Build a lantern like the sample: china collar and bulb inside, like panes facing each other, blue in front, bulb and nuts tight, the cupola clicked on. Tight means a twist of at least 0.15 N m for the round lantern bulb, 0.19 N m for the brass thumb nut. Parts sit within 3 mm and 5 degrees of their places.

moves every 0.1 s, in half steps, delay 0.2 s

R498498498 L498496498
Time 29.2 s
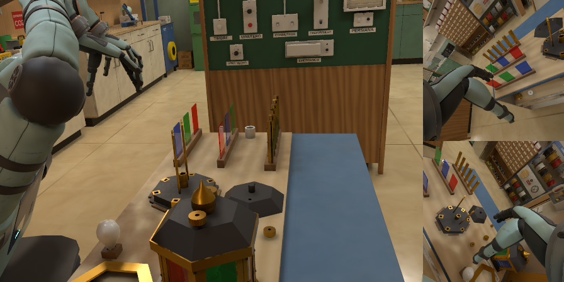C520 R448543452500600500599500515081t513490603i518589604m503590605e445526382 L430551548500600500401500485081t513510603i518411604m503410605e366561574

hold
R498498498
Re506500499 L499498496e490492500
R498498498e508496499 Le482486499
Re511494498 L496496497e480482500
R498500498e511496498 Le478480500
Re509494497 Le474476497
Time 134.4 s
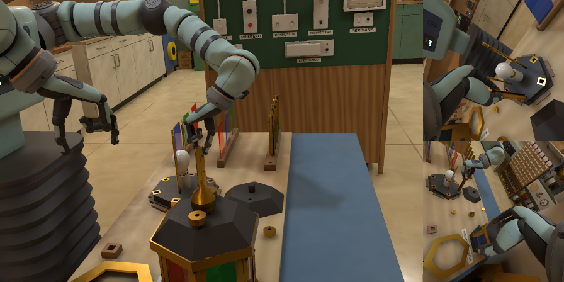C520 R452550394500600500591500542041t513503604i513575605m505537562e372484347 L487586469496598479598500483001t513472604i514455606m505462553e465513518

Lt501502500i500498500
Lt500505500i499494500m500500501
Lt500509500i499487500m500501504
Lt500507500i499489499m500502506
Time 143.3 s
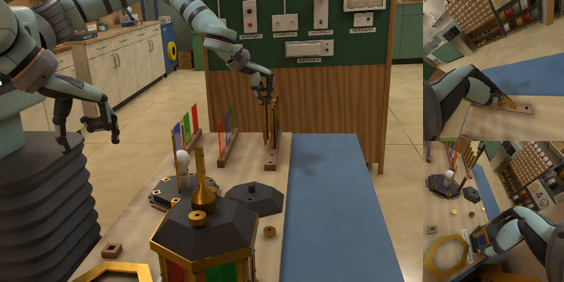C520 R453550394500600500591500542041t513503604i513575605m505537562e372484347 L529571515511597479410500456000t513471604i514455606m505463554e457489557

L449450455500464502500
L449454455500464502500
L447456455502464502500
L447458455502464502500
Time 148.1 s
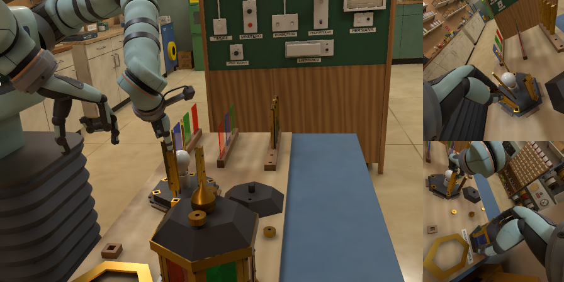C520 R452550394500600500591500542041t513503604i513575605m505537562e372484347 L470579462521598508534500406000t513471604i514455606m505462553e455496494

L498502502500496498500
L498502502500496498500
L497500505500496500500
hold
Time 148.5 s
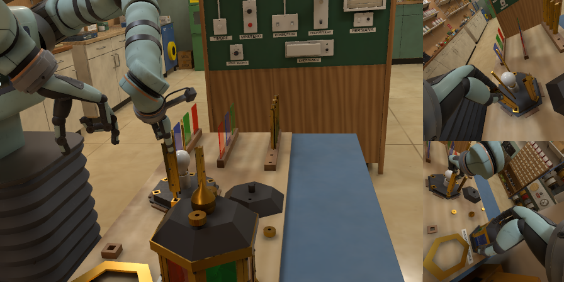C520 R453550394500600500591500542041t513503604i513575605m505537562e372484347 L471580462521597508537500407000t513471604i514455606m505462553e455497494

L498498502
hold
hold
hold
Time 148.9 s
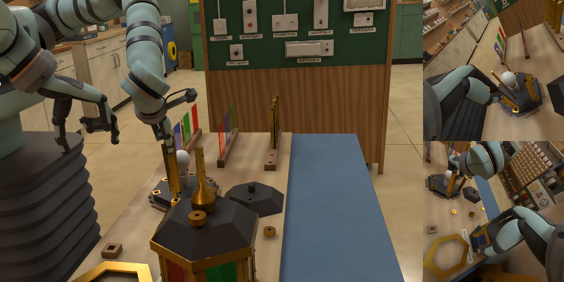C520 R452550394500600500591500542041t513503604i513575605m505537562e372484347 L470580463521597509538500408000t513471604i514455606m505462553e455498494

hold
L496498503
L496502503
L496504503
L498506502
L500506502
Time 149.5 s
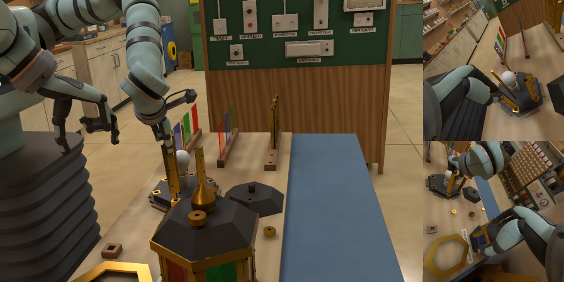C520 R452550394500600500591500542041t513503604i513575605m505537562e372484347 L470581463521597509538500408000t513471604i514455606m505462553e455498494

L502506502
L502506502
L502508502
L502508502
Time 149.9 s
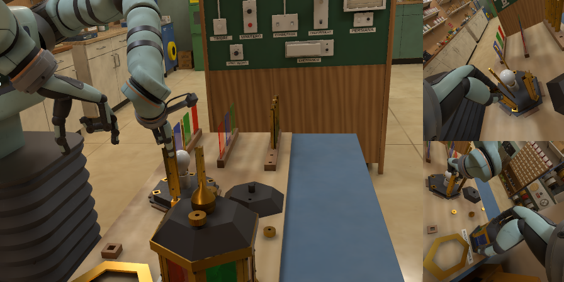C520 R452550394500600500591500542041t513503604i513575605m505537562e372484347 L471583462521597509538500408000t513471604i514455606m505462553e455500494

L502506502
L502504502
L500502502
hold
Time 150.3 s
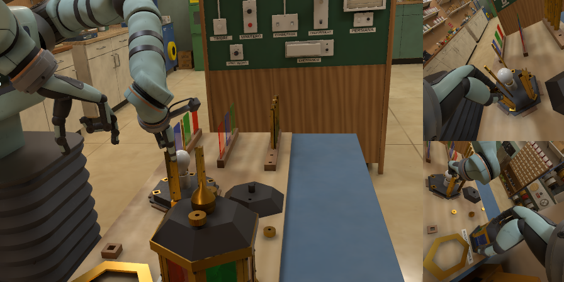C520 R452550394500600500591500542041t513503604i513575605m505537562e372484347 L472585462521597509538500408000t513471604i514455606m505462553e455502493

hold
Lt501494498i501505498
Lt499500500i500500501
Lt500501500i500499500
Lt500502500i500499500
Lt500502500i499498500
Lt500503500i499497500
Lt500508500i499489500m500500502
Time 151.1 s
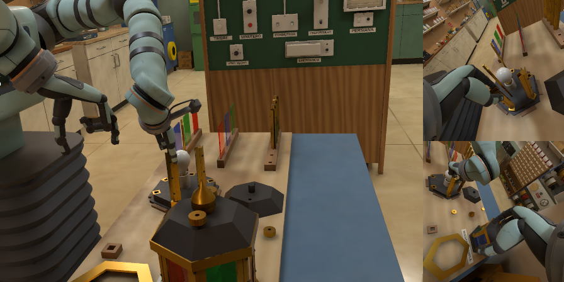C520 R452550394500600500591500542041t513503604i513575605m505537562e372484347 L472586462521597509538500408003t513474605i514454606m505462553e455502493

Lt500508500i499489500m500501506
Lt500504500m500500504
Lm500500502
Lt500499500m500500502
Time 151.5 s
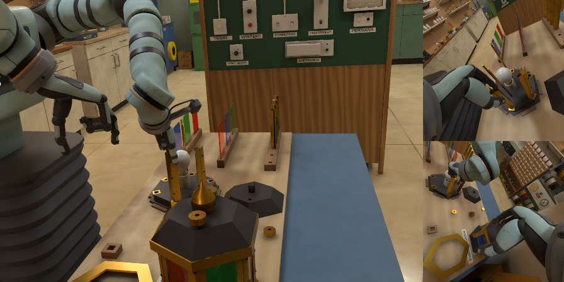C520 R452550394500600500591500542041t513503604i513575605m505537562e372484347 L472586462521597509538500408015t512481605i513444606m505463557e455502493

Lm500499503
Lm500500502
Lm500500502
L498484502
L498462502m500500502
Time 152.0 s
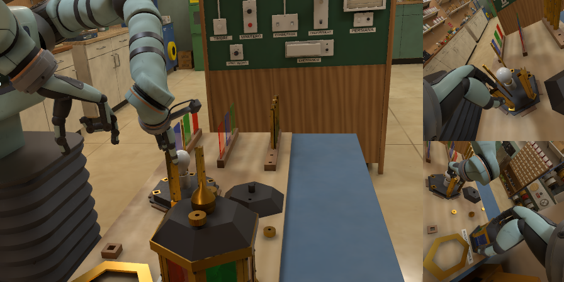C520 R452550394500600500591500542041t513503604i513575605m505537562e372484347 L472586462521597509538500408016t512480605i512441606m506463560e455502493

L496444503
L496432503
L504432509500504502500
L514442522500512502500
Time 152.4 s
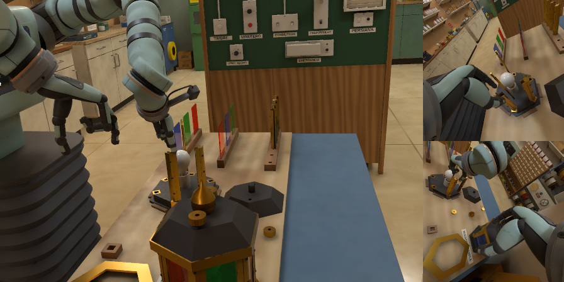C520 R453550394500600500591500542041t513503604i513575605m505537562e372484347 L472577462521597508538500408015t512480605i512441606m506463562e455497494

L529458535498520502500
L542476549499530504500
L547490556499534504500
L548496558501536504500
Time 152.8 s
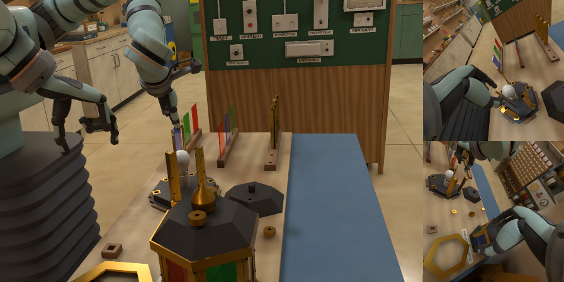C520 R452550394500600500591500542041t513503604i513575605m505537562e372484347 L477566467520598505527499404015t512480605i512442606m506463562e454487499

L548498558501536504500
L547498556501536504500
L547500556501536504500
L547502556501534504500
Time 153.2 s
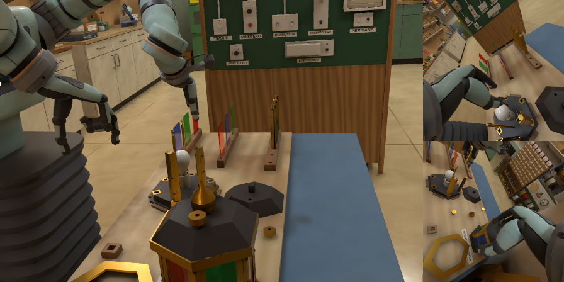C520 R453550394500600500591500542041t513503604i513575605m505537562e372484347 L488566479517599500500500400015t512480605i512442606m506463562e456482510

L547502556501534504500
L547504556501536504500
L547504556501536504500
L547504556501536504500e507508556
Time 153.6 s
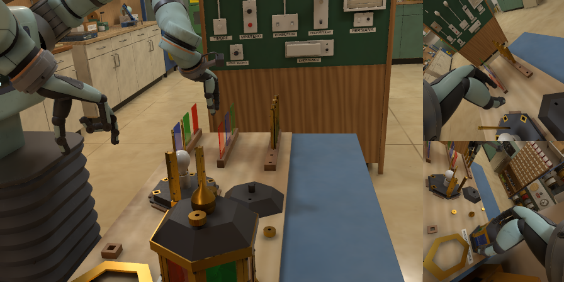C520 R452550394500600500591500542041t513503604i513575605m505537562e372484347 L498567491513599496473500404015t512480605i512442606m506463562e458480521

L548506558503536504500
L548508558503536504500
L549508556502536502500
L549508556502536502500e503522557
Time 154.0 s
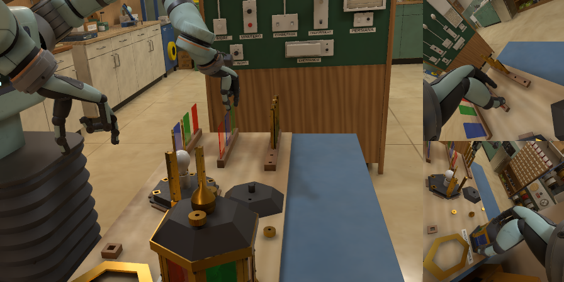C520 R452550394500600500591500542041t513503604i513575605m505537562e372484347 L509569503507600495448500415015t512480605i512442606m506463562e459481533

L547508556502536502500e502530563
L547510556502536502500
L550512558502536502500
L549514556502536502500
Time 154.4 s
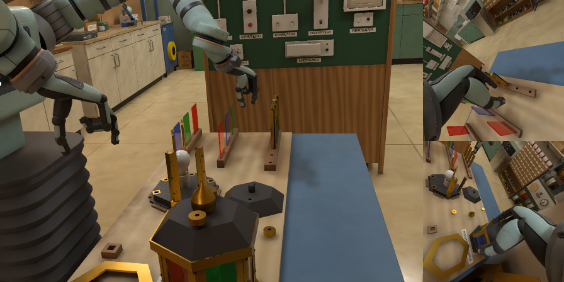C520 R452550394500600500591500542041t513503604i513575605m505537562e372484347 L520572515503600496426500432015t512480605i512442606m506463562e459485545

L549516554504536501500
L549518554504536501500
L542526547502530500500
L529536533502520500500
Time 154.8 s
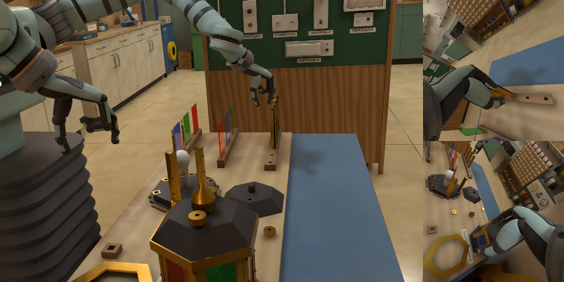C520 R452550394500600500591500542041t513503604i513575605m505537562e372484347 L531576527500600499410499455015t512480605i512442606m506463562e459490554

L514540518502512500500
L503540506
L500528500
hold
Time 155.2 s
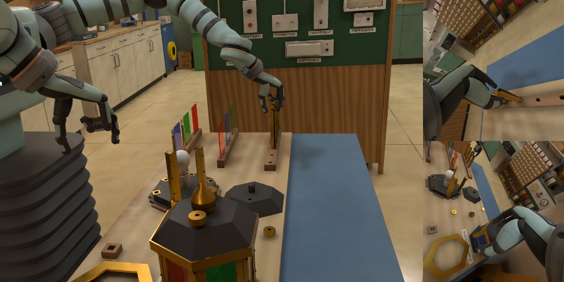C520 R453550394500600500591500542041t513503604i513575605m505537562e372484347 L537584533499600501405499468015t512480605i512442606m506463562e460498557

hold
hold
hold
hold
hold
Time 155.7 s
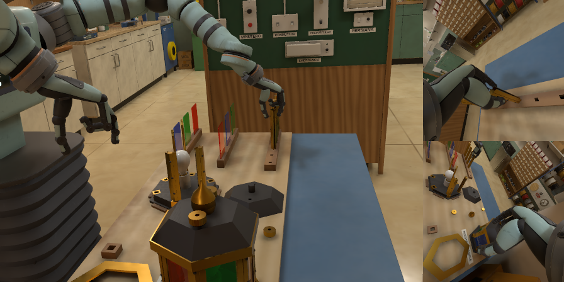C520 R453550394500600500591500542041t513503604i513575605m505537562e372484347 L537587533500600500405500468015t512480605i512442606m506463562e461501556

L498498498
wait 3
L498496500498498498500t500494500i500507500
L498494500
Li501508500
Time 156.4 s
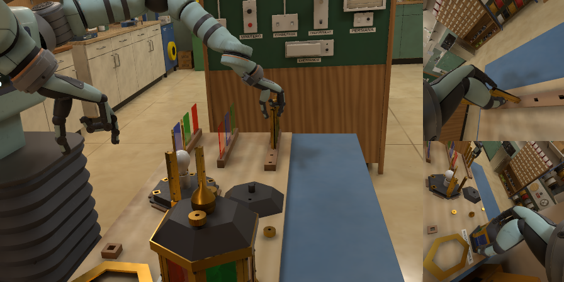C520 R453550394500600500591500542041t513503604i513575605m505537562e372484347 L537587533500600500405500468015t512480605i512442606m506463562e461501556

Lt500495500i501508500
Lt500495500i501508500
Lt500495500i501508499
Lt500495500i501505499
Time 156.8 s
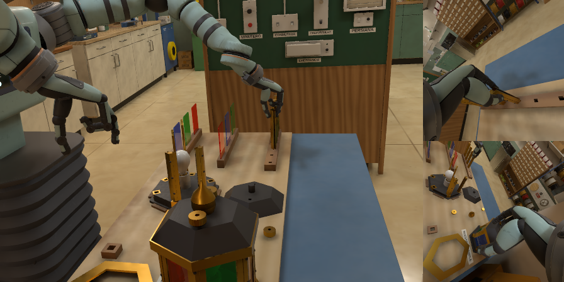C520 R453550394500600500591500542041t513503604i513575605m505537562e372484347 L537587533500600499405500467003t513473605i513451606m506463562e461501556

Lt500496498i501507498
Lt501491497i502510497m500501498
Lt501489496i502512496m500500497
Lm500500497
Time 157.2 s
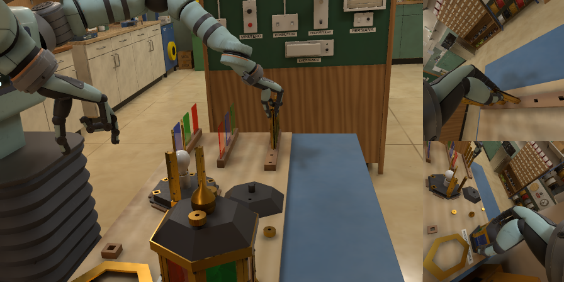C520 R452550394500600500591500542041t513503604i513575605m505537562e372484347 L537587533500600499405500467001t512472605i514455606m506463562e461501556

Li501510496m500500497
Lm500500497
hold
L498494500t502490497m500500497
L498482500
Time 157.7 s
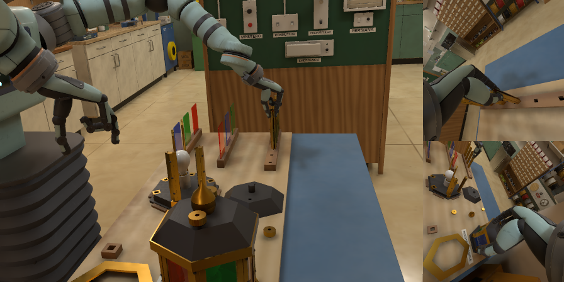C520 R453550394500600500591500542041t513503604i513575605m505537562e372484347 L537587533500600499405500467000t512472605i514455606m506463558e461501556

L496468501
L494458499m500500498
L489452496500498500500
L474440482500494500500
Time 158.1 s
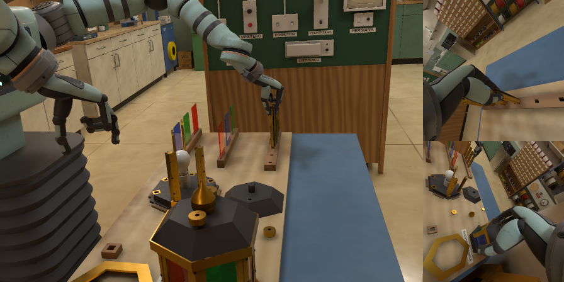C520 R453550394500600500591500542041t513503604i513575605m505537562e372484347 L537584533500600499406500467000t513472605i514455606m506463555e460499557

L458432469500492500500e483456509
L443428460500490500500e483456507
L436432455500488502500
L432436452500486502500
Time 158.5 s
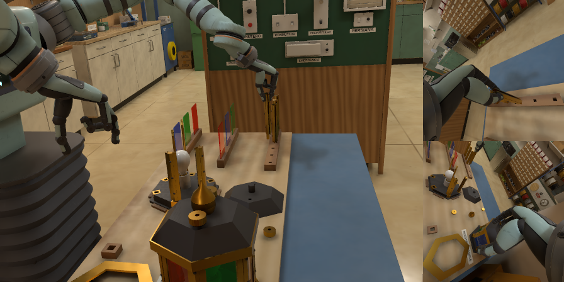C520 R453550394500600500591500542041t513503604i513575605m505537562e372484347 L532572529501600499407501464000t513471605i514455606m506463553e457490559

L431440450500486502500
L429444448500486502500
L427444447500486502500
L427446447500486502500
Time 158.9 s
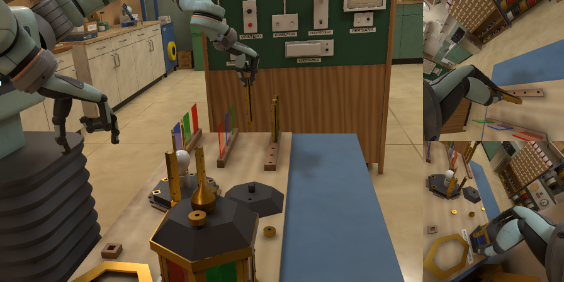C520 R452550394500600500591500542041t513503604i513575605m505537562e372484347 L518558518501600499411501455000t513472605i514455606m506463553e452479558

L424448445500486502500
L424452445500484502500
L424454445500484502500
L422456446500484502500
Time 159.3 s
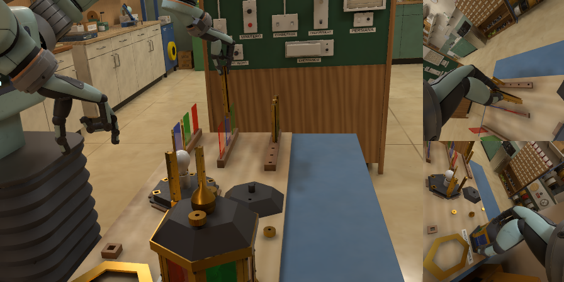C520 R453550394500600500591500542041t513503604i513575605m505537562e372484347 L502547507501600499416501446000t513471605i514455606m506463553e448469553

L422458444500484502500
L422462442500484502500
L420464442500484502500
L418470442500484502500
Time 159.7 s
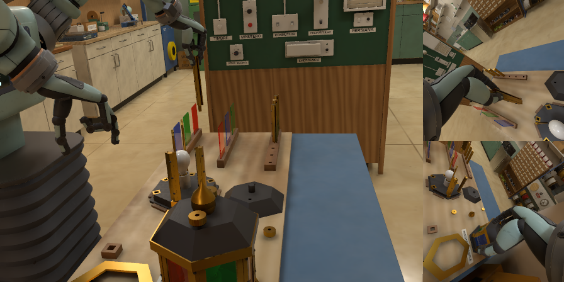C520 R452550394500600500591500542041t513503604i513575605m505537562e372484347 L486538494501600500423501437000t513471605i514455606m506463553e445461543

L417480440498484502500
L422500442498486502500
L429520450500486502500
L453538468500490502500
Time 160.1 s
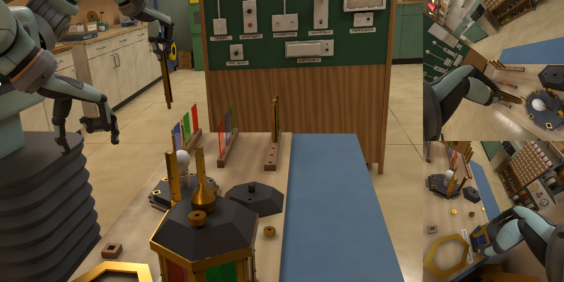C520 R452550394500600500591500542041t513503604i513575605m505537562e372484347 L469532481501600499431501428000t513471605i514455606m506463553e441456531

L479548488
L494548499
L496546503
L498542502
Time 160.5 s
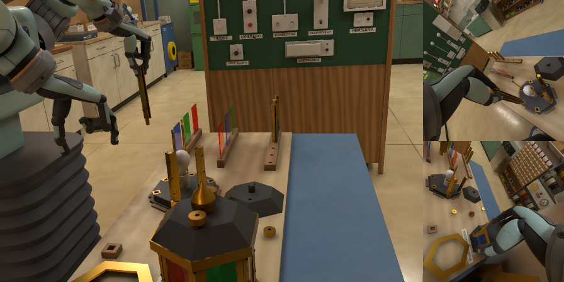C520 R452550393500600500591500542041t513503604i513575605m505537562e372484347 L459539473501600500436501423000t513471605i514455606m506463553e443459519

L498540502
L498540500
L496542501
L498542502
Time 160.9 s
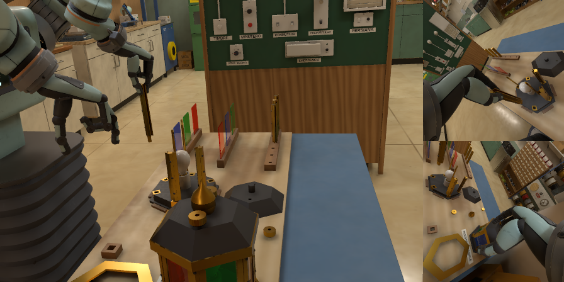C520 R453550394500600500591500542041t513503604i513575605m505537562e372484347 L459550473500600500436500423000t513471605i514455606m506463553e448465516

L499542504
L499540504
L498540502
L498540502
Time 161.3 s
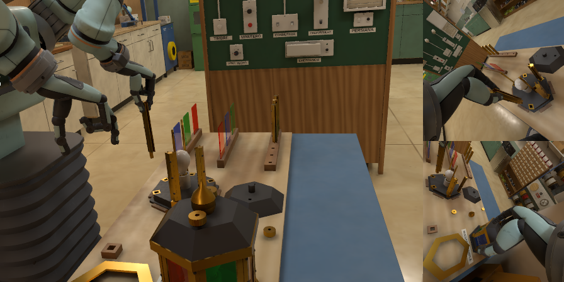C520 R452550394500600500591500542041t513503604i513575605m505537562e372484347 L459560473500600500436500423000t513472605i514455606m506463553e451471513

L498540502
L498540502
L498540502
L498538502t502489496i502509497m500499499
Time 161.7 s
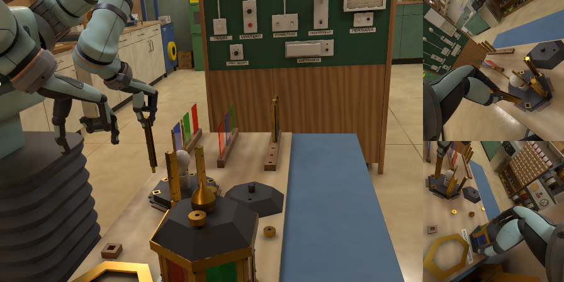C520 R452550394500600500591500542041t513503604i513575605m505537562e372484347 L459569473500600500436500423000t513472605i514455606m506463553e454478509

L498532502
L498516502
hold
L496498503i501512496
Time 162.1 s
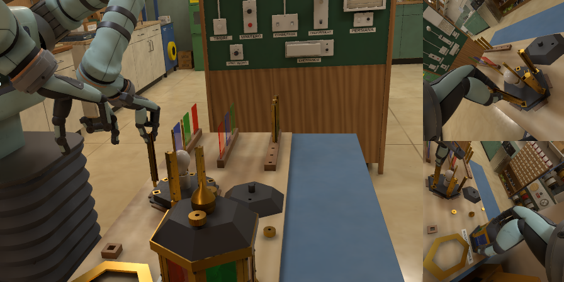C520 R453550394500600500591500542041t513503604i513575605m505537562e372484347 L459578473500600500436500423000t513470604i514454606m506462553e456484507

hold
hold
L501498506500496500500
L501500508500494500500
